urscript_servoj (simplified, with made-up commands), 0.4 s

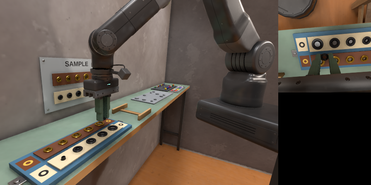R joints -80 53 80 0 47 48, 220 522 63, 0 -1 -100, -52 85 -1, 19. Torso joints 494. Base. Camera -217 654 244, 83 -51 -22, -51 -86 5
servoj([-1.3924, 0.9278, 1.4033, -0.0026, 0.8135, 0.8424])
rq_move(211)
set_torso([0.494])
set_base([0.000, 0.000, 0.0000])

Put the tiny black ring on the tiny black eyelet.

servoj([-1.5403, 1.0423, 1.1404, 0.0030, 0.9580, 0.9863])
rq_move(255)
set_base([0.000, 0.000, 0.0001])
